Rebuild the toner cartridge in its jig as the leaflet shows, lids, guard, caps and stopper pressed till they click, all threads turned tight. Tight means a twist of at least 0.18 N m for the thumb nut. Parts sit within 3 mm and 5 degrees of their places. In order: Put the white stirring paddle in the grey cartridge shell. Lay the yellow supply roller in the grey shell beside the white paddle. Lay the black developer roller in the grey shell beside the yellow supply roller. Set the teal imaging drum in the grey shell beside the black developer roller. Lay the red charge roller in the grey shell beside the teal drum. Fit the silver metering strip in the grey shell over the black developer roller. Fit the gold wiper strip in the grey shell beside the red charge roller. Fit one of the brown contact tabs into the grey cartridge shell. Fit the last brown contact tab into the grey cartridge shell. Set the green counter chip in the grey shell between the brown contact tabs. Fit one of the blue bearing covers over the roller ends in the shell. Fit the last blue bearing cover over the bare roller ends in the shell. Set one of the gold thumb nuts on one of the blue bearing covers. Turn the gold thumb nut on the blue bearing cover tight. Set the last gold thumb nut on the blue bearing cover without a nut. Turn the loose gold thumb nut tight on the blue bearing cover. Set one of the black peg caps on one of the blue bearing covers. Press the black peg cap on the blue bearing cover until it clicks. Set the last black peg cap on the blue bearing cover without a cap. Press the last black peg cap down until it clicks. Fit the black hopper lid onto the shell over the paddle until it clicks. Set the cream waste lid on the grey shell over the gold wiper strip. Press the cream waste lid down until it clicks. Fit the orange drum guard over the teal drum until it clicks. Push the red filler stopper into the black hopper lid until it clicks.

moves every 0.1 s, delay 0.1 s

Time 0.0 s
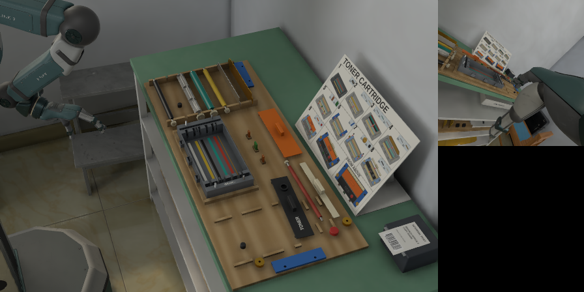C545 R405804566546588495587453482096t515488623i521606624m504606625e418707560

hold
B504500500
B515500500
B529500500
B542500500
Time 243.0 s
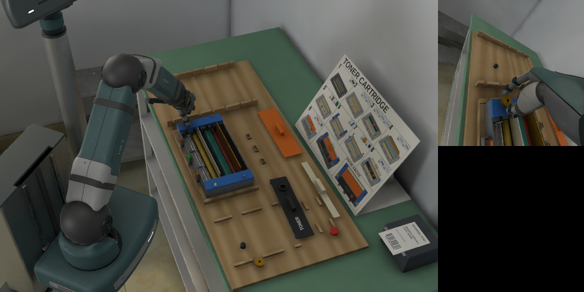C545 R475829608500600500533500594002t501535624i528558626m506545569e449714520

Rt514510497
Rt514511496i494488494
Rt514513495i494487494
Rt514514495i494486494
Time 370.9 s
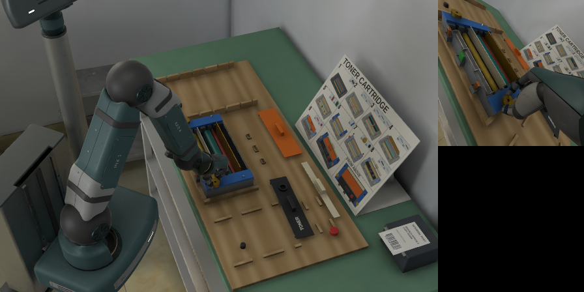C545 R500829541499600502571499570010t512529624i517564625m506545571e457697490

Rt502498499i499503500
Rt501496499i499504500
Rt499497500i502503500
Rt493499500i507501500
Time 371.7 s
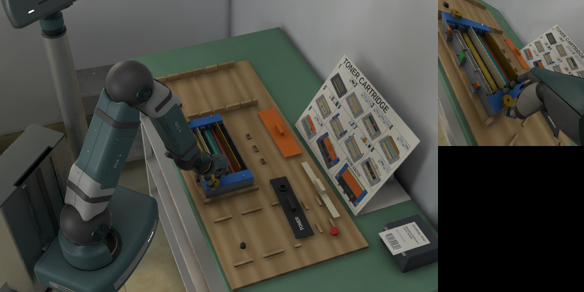C545 R500829540499600502571499570010t501530624i529564625m506545571e457697490

Rt509514498i494486496
Rt512516498i492484495
Rt514510499i494488496
Ri494489496
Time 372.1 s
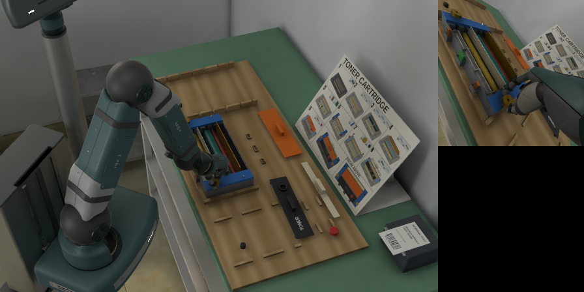C545 R500829540499600502571499570001t502535624i528559625m506545571e457697490

Rt514511497i494489495
Rt514512496
Rt514514495i494487494
Rt514515495i494487494
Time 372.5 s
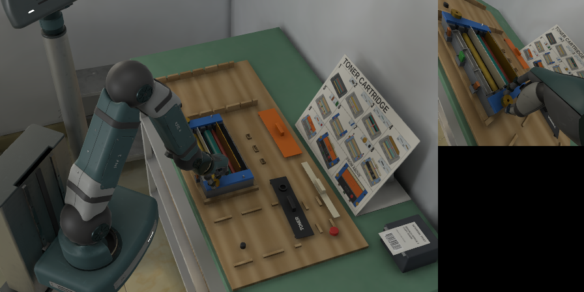C545 R500829540499600502571499570005t505532624i525561625m506545571e457697490

Rt514516494
Ri497485494
Rt510518494i499484495
Rt503499500i498502500
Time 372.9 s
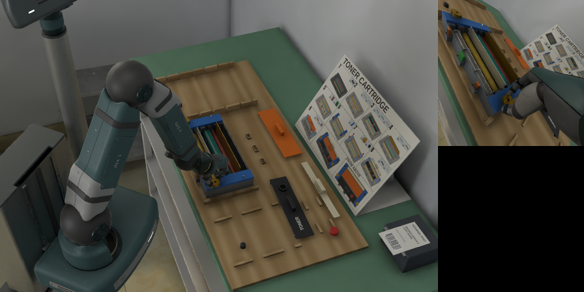C545 R500829540499600502571499570010t512530624i518564625m506545571e457697490

Rt501497500i499505500
Rt500496500
Rt495498500i504502500
R500500500t489501500i510498500
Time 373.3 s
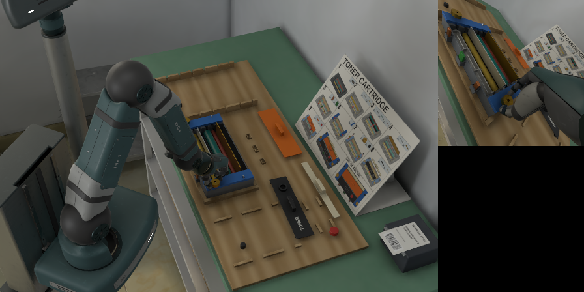C545 R500829540499600502571499570015t515527624i515568625m506545571e457697490

Rt486506500i514495500
Rt488508500i512493500
Rt497510499i504492499
Rt506513498i496488497
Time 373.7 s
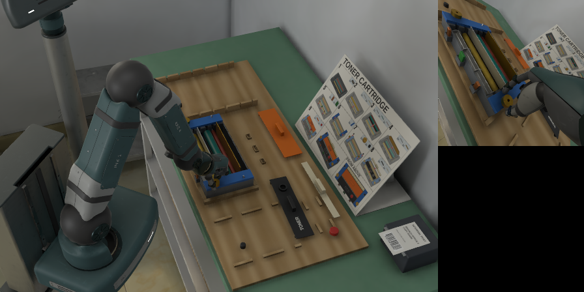C545 R500829540499600502571499570007t499531625i531563625m506545571e457697490

Rt512515497i492484495
Rt514510499i493488496
hold
Rt514511498
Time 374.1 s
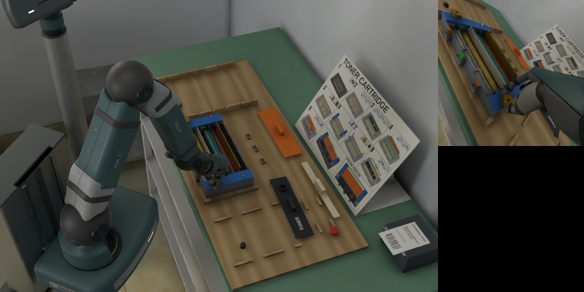C545 R500829540499600502571499570001t502535624i528558625m506545571e457697490

Rt514512497i494488495
Rt514513496i493488495
Rt515514495
Rt514516494i495486494
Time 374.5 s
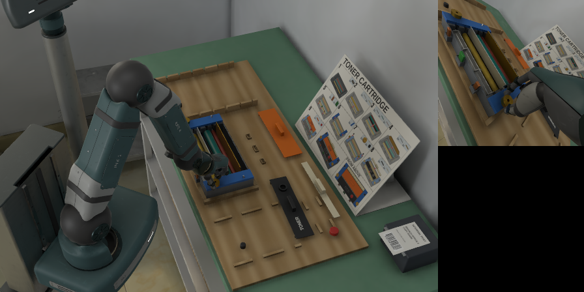C545 R500829541499600502571499571006t505532625i524561625m506545571e457697490

Rt513517494
Rt511518494i498485494
Rt503500499i496501499
Rt502498500i498504500
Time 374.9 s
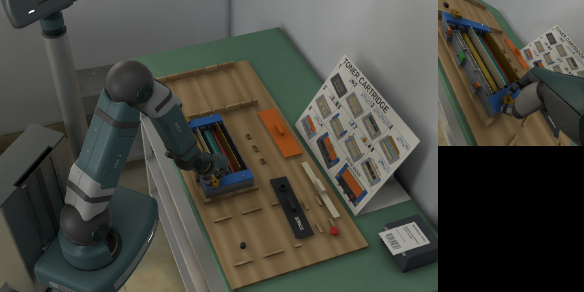C545 R500829541499600502571499571010t514529624i517564625m506545571e457697490

Rt500496500i499505500
Rt498498500i503503500
Rt491500500i508500500
Rt487504500i513496500
